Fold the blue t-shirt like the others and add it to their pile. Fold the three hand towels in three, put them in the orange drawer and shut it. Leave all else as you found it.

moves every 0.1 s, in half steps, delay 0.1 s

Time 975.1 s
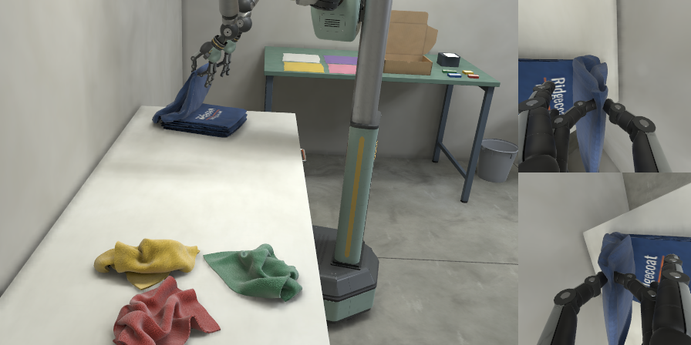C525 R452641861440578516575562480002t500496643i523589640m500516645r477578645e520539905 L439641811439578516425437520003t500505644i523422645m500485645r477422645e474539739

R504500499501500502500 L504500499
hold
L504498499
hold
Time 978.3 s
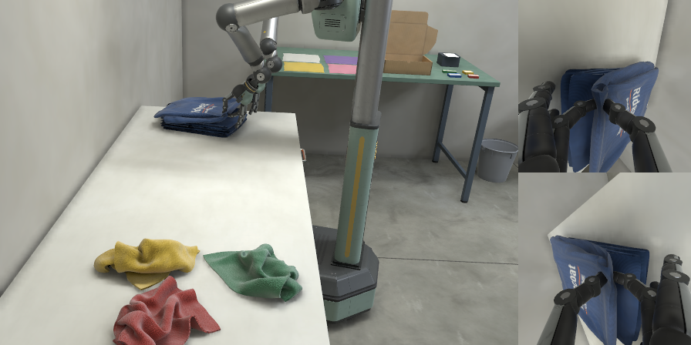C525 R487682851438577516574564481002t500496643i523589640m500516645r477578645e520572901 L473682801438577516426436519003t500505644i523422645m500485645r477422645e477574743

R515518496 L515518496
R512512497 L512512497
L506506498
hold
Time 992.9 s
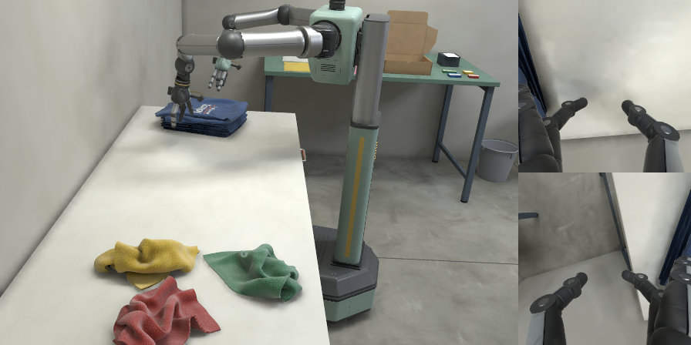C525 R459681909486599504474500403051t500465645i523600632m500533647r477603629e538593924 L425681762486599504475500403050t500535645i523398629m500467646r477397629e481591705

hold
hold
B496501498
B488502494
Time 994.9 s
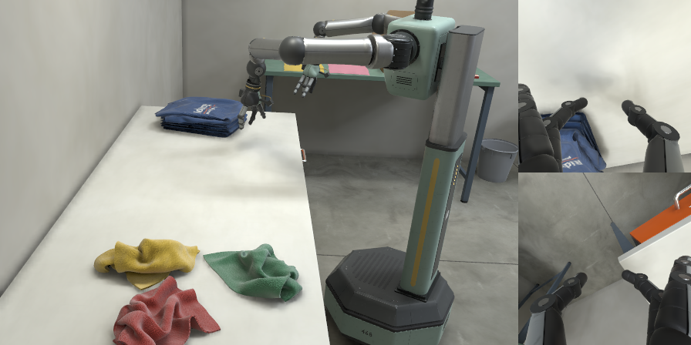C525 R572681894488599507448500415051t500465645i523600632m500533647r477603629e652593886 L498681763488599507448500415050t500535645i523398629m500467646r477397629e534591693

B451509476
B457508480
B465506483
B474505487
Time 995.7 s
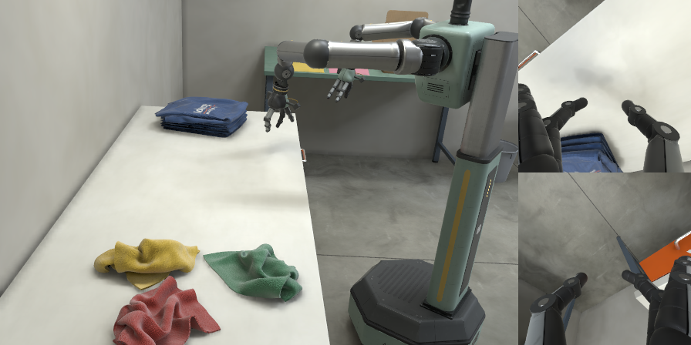C525 R609681881489599509439500420051t500465645i523600632m500533647r477603629e687594865 L522681759489599508440500420050t500535645i523398629m500467646r477397629e552591685

hold
hold
hold
hold
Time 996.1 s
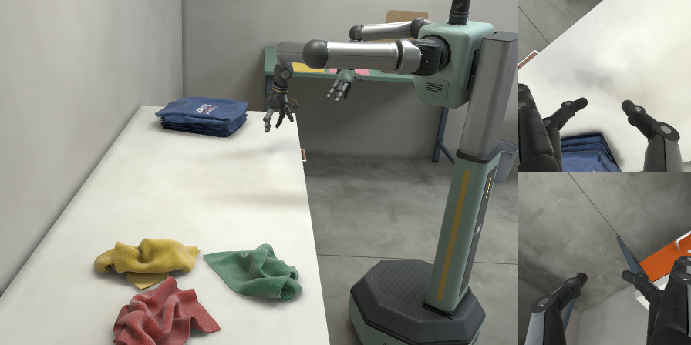C525 R609681881489599508439500420051t500465645i523600632m500533647r477603629e688593865 L522681759489599508440500420050t500535645i523398629m500467646r477397629e552591685

hold
hold
hold
hold
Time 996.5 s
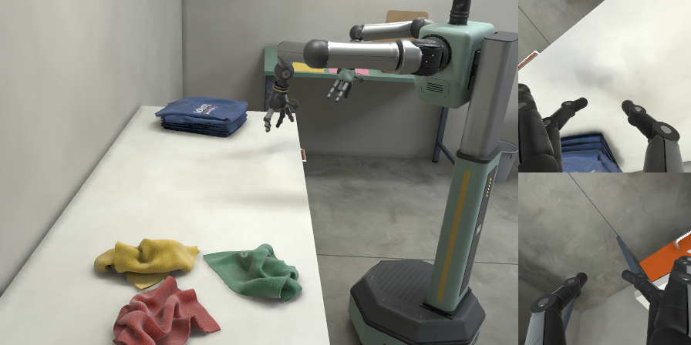C525 R609681881489599509439500420051t500465645i523600632m500533647r477603629e688593865 L522681759489599508440500420050t500535645i523398629m500467646r477397629e552591685

Rt500498501i500503498m500502501r500499501
Rt500488503i500496503m500511503r500492506
Rt500477504i500485510m500526503r500483512
Rt500468501i500480513m500531501r500476515
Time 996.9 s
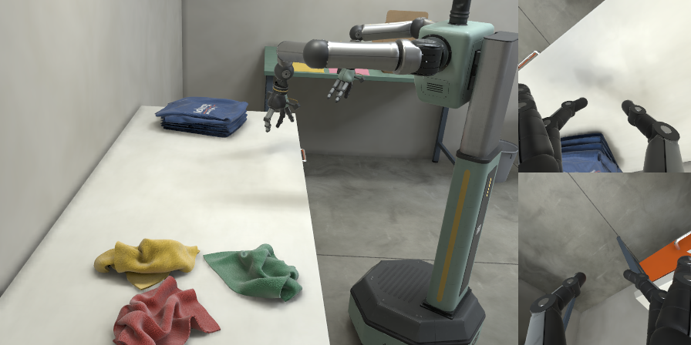C525 R609681881489599509439500420062t500460647i523599633m500539649r477599633e688593865 L522681759489599508440500420050t500535645i523398629m500467646r477397629e552591684

Rt500470498i500478512m500530497r500478512
hold
Rt500487497r500493503
Rt500492497
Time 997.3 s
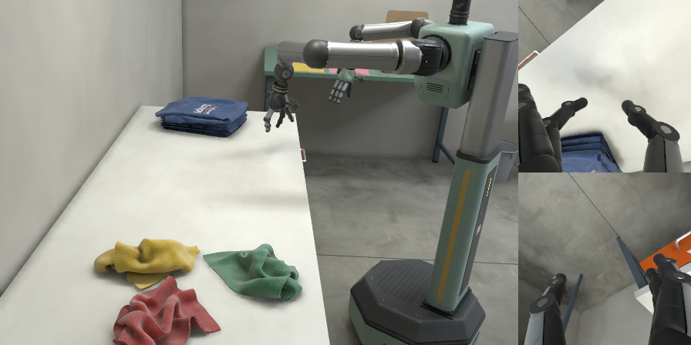C525 R609681881489599509439500420125t500429647i523576646m500572647r477575646e688593865 L522681759489599508440500420050t500535645i523398629m500467646r477397629e552591684

Rt500496498
R502500496t500502499i500496500m500497500r500496500
R503502490498502504500t500506500i500492500m500493500r500492500
R503506485498504507500t500509500i500490500m500490500r500490500
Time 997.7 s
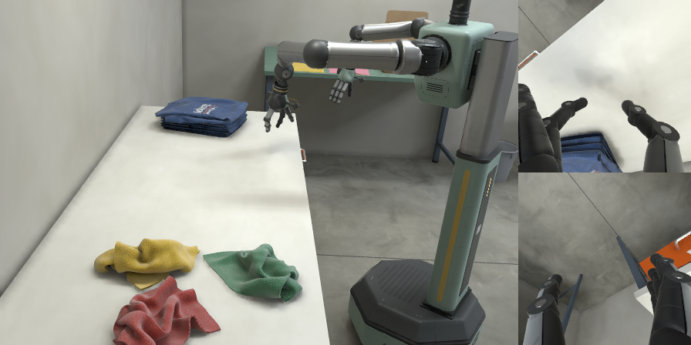C525 R609681880488599508439499421125t500428645i523570647m500570647r477570647e689594865 L522681759489599508440500420050t500535645i523398629m500467646r477397629e552591684

R505510481499504508500t500511500i500490500m500489500r500490500
R505512476496506511500t500510500i500490500m500489500r500490500
R504514469494506512500t500508500i500489500m500489500r500489500
R503520465495508514500t500506500i500488500m500489500r500488500
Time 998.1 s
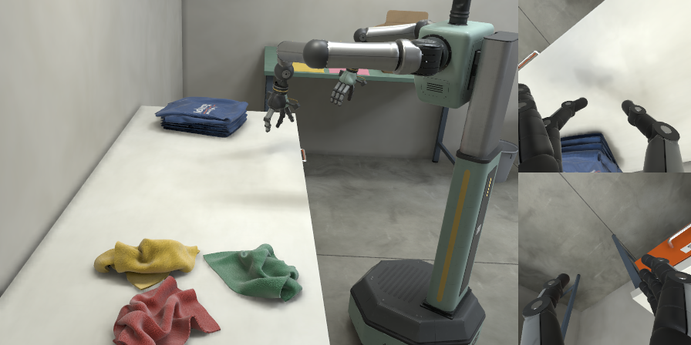C525 R609684876482598506436493423103t500438646i523559647m500558647r477559647e693596866 L522681759489599508440500420050t500535645i523398629m500467646r477397629e552591684

R504524462495510516500t500506499i500488500m500489500r500488500
R504524459493510520500t500506499i500488500m500489500r500488500
R503526455491510522500t500507499i500488500m500489500r500489500
R504528452491512522500t500508500i500488500m500489500r500488500
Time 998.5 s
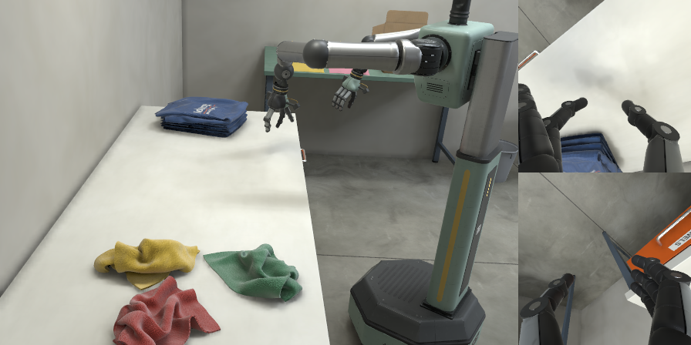C525 R609689868470595504433482428083t500445645i523545647m500545647r477545647e701601867 L522681759489599508440500420050t500535645i523398629m500467646r477397629e552591685

R500528454493512523500t500510500i500488500m500488500r500488500
R499528453493510523500t500511500i500495500m500490500r500490500
R498528454491510522500t500511500i500495500m500495500r500495500
R497528457491512522500t500510500i500496500m500496500r500497500
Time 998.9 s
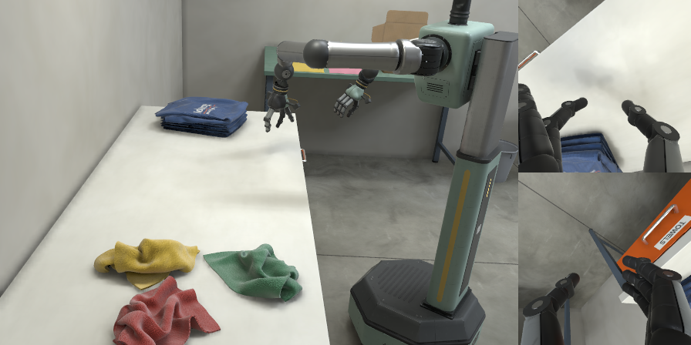C525 R609695858455589501431466436061t500454645i523534647m500533647r477533647e711607866 L522681759489599508440500420050t500535645i523398629m500467646r477397629e552591685

R494528459493512520500t500510500r500498500
R495528461491512522500t500502500i500498500
R494528459489512521500t500510498i500493499m500493499r500493499
R494528459487512520500t500502500i500499500m500500499r500499500e511526492
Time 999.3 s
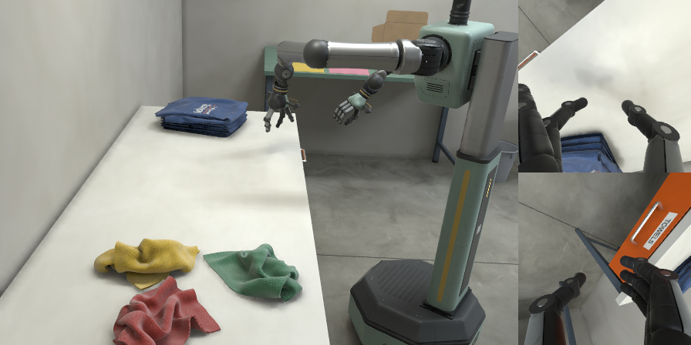C525 R607702849442582500432452445050t500463645i523531647m500531647r477531647e717613865 L522681759489599508440500420050t500535645i523398629m500467646r477397629e552591685

R493526460487512520500t500505500m500501500
R491524462487512520500m500503500r500503500
R493526460486510518500
R493526460486510518500t500501500i500501500r500501500
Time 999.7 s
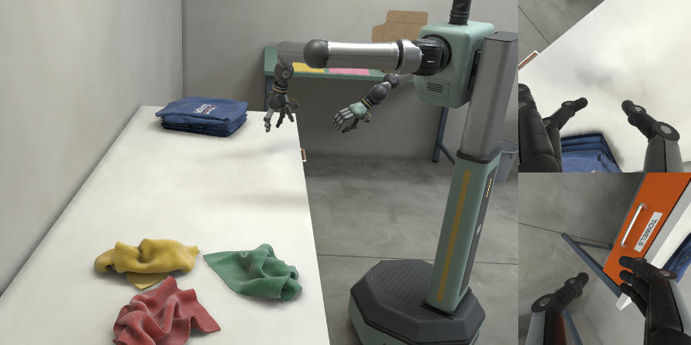C525 R605707841431573499435438457045t500467645i523530647m500530647r477530647e720619863 L522681759489599508440500420050t500535645i523398629m500467646r477397629e552591685

R491526462486512518500
R489526463487512520500
R487526462487512520500
R485526464486512518500
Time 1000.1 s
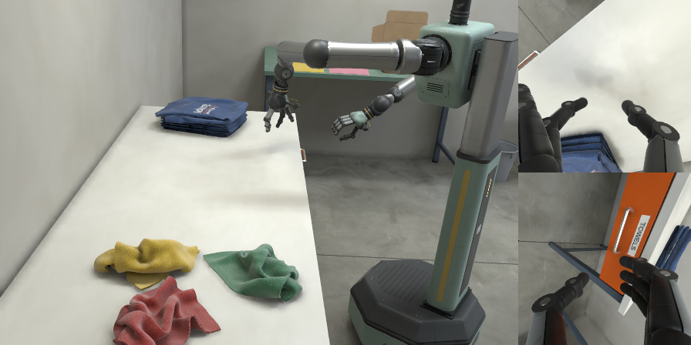C525 R602713833422563498441425470045t500468645i523530647m500530647r477531647e720627859 L522681759489599508440500420050t500535645i523398629m500467646r477397629e552591685

R480524467486512518500
R479524469486512518500
R476526468488512517500e473550471
R471528472489512518500e467550467
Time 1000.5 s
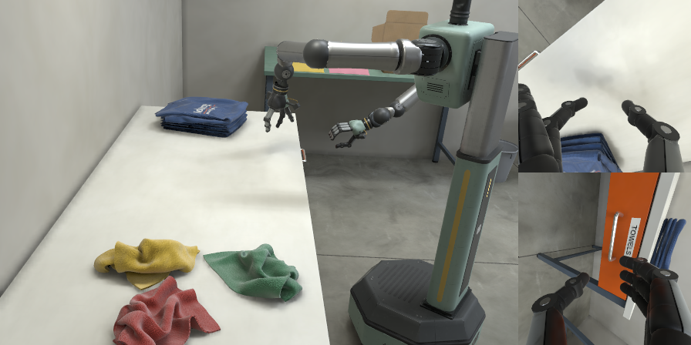C525 R597718826414552499449416483045t500468645i523530647m500530646r477531647e718638854 L522681759489599508440500420050t500535645i523398629m500467646r477397629e552591685

R466528475488512517500
R461528479488508514500
R454524482491506512500
R452522486494504509500
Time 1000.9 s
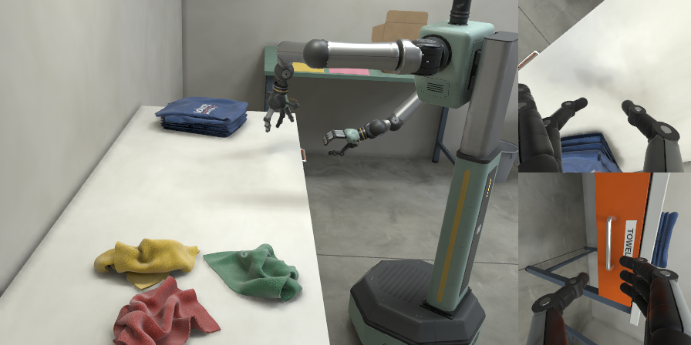C525 R588725821409542501458409494045t500468645i523530647m500530646r477531647e711648847 L522681759489599508440500420050t500535645i523398629m500467646r477397629e552591685

R455520487494502509500
R458516492496502508500
R462514493496502505500
R471512495496502505500
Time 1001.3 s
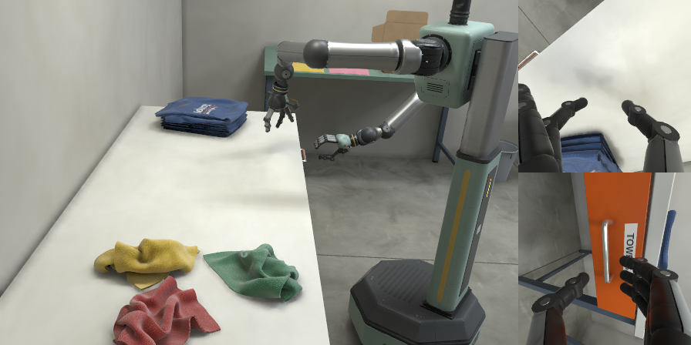C525 R578729819407536502464407499045t500468645i523530647m500530646r477531647e702655839 L522681759489599508440500420050t500535645i523398629m500467646r477397629e552591685

R478510494
R488504497498502501500
R494500499
R500500500500500500500
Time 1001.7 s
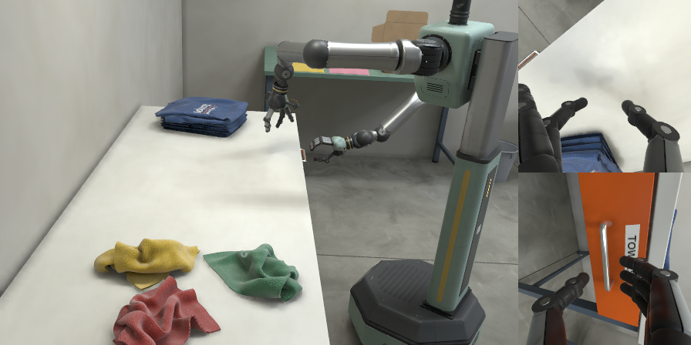C525 R574731818406534502466406501045t500468645i523530647m500530646r477531647e698658835 L522681759489599508440500420050t500535645i523398629m500467646r477397629e552591685

hold
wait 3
R501498502
hold
hold
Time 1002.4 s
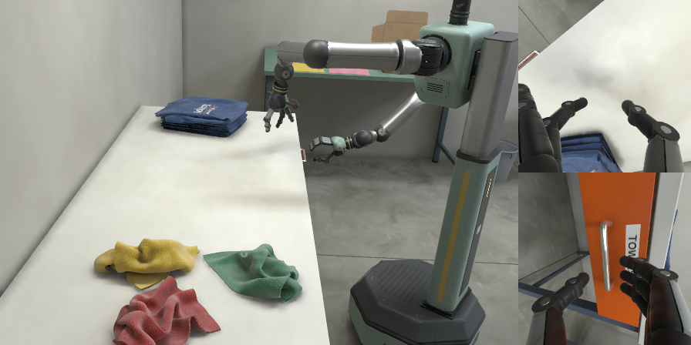C525 R573731819406534502466406500045t500468645i523530647m500530646r477531647e697658835 L522681759489599508440500420050t500535645i523398629m500467646r477397629e552591685

hold
R496500501
R489502498
R482502499
R478504501
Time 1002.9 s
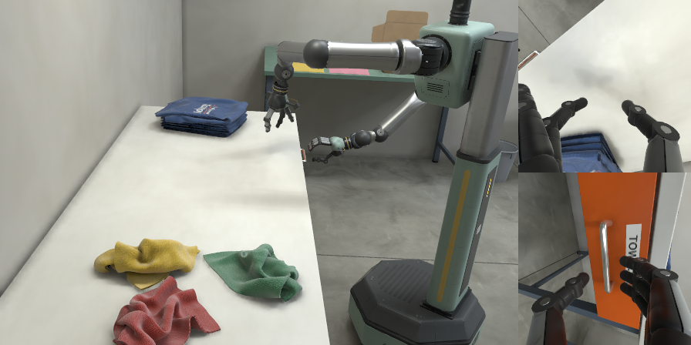C525 R572731818406534502466406501045t500468645i523530647m500530646r477531647e696658834 L522681759489599508440500420050t500535645i523398629m500467646r477397629e552591685

R477504500
R476504498
R476504501e468500487
R477504500
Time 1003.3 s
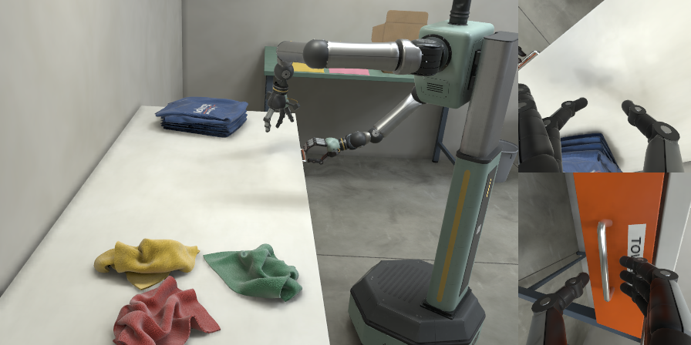C525 R565733819406534502466406500045t500468645i523530647m500530646r477531647e690659831 L522681759489599508440500420050t500535645i523398629m500467646r477397629e552591685

R482504499
R487504500
hold
R500498500
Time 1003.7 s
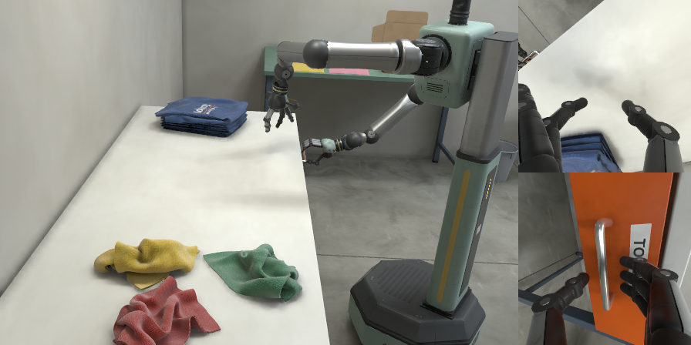C525 R562734819406534502466406500045t500468645i523530647m500530646r477531647e687660829 L522681759489599508440500420050t500535645i523398629m500467646r477397629e552591685

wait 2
Rt500502500i500498500m500498500r500498500
Rt500505500i500495500m500495500r500495500
hold
Rt500505500i500495500m500495500r500495500
Rt500505500i500495500m500495500r500495500
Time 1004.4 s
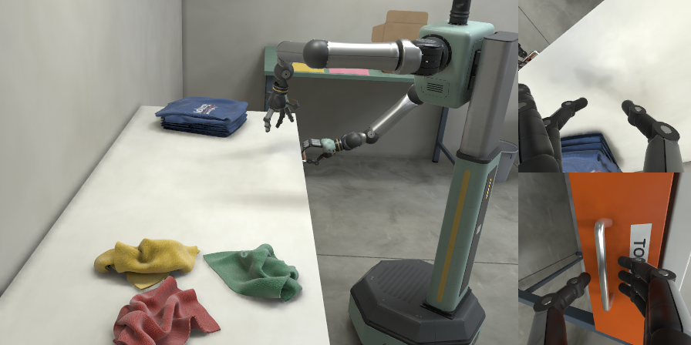C525 R562734819406534502466406500037t500471645i523526647m500526646r477526647e686660829 L522681759489599508440500420050t500535645i523398629m500467646r477397629e552591685

Rt500505500i500495500m500495500r500495500
Rt500505500i500495500m500495500r500495500
Rt500505500i500495500m500495500r500495500
Rt500505500i500495500m500495500r500495500
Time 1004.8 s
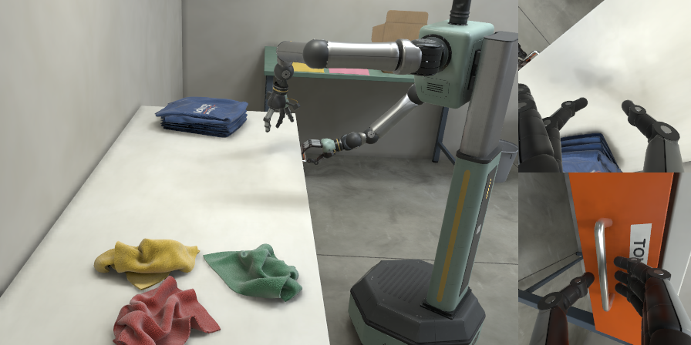C525 R562734819406534502466406500028t500476645i523522647m500522646r477522647e686660829 L522681759489599508440500420050t500535645i523398629m500467646r477397629e552591685

Rt500505500i500495500m500495500r500495500
Rt500505500i500495500m500495500r500495500
Rt500505500i500495500m500495500r500495500
Rt500505500i500495500m500495500r500495500
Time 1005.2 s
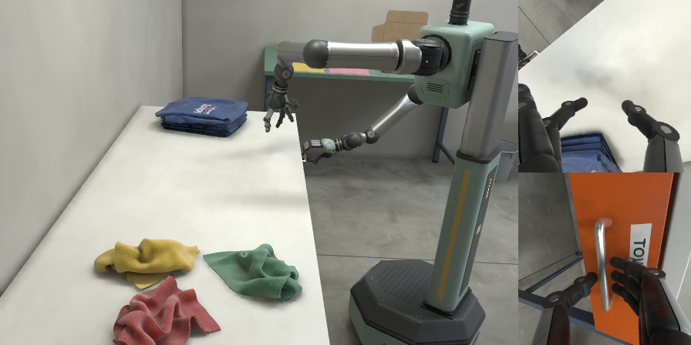C525 R562734819406534502466406500017t500481645i523516647m500516646r477516647e686660829 L522681759489599508440500420050t500535645i523398629m500467646r477397629e552591685

Rt500505500i500495500m500495500r500495500
Rt500505500i500495500m500495500r500495500
Rt500499500i500495500m500495500r500495500
Rt500502500i500499500m500499500r500499500
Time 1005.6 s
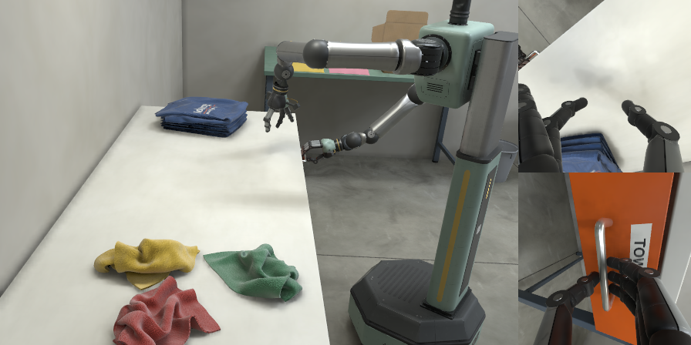C525 R562734819406534502466406500008t500485645i523511647m500511647r477511647e687660829 L522681759489599508440500420050t500535645i523398629m500467646r477397629e552591685

R502498499t500511495i500495497m500495497r500495497
Rt500522489i500491495m500491495r500491495
Rt500527485i500487494m500487494r500487494
Rt500525486
Rt500524487
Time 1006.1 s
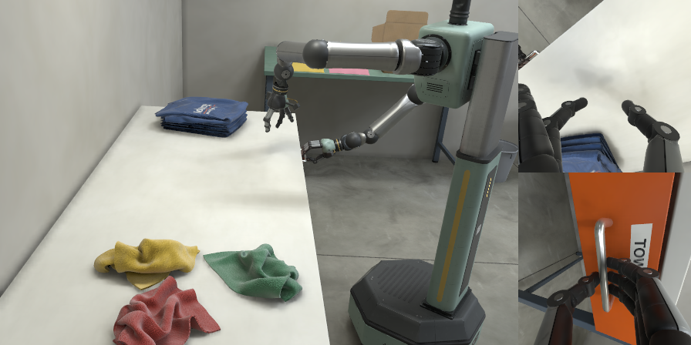C525 R562734819406534502466406500004t500487644i523509646m500509646r477509646e686660828 L522681759489599508440500420050t500535645i523398629m500467646r477397629e552591685

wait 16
R509496498
R514496499
R520496500
R527496499
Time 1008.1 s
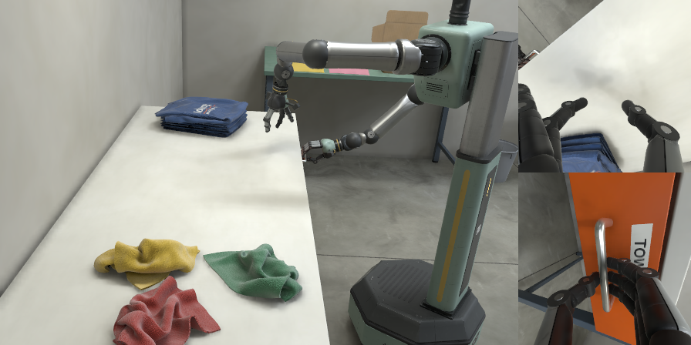C525 R562734819406534502466406500004t500488644i523509646m500509646r477509646e687660829 L522681759489599508440500420050t500535645i523398629m500467646r477397629e552591685

R533496497
R537496499
R539496498
R540496500
